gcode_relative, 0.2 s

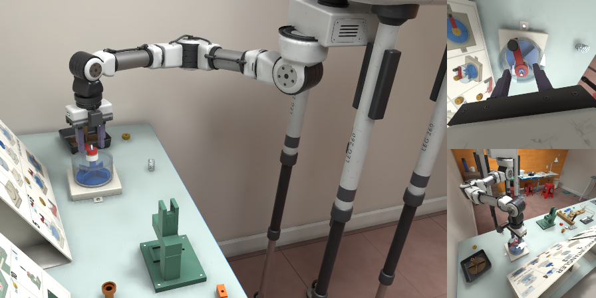R 766 -136 128, 1 1 -100, -95 -31 -1, 46. Base. Camera 870 985 743, -36 -80 -48, -93 36 8

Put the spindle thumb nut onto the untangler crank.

G91 G1 X-8.6 Y-15.9 Z25.5 A0.0 B0.0 C-5.1 S46.4
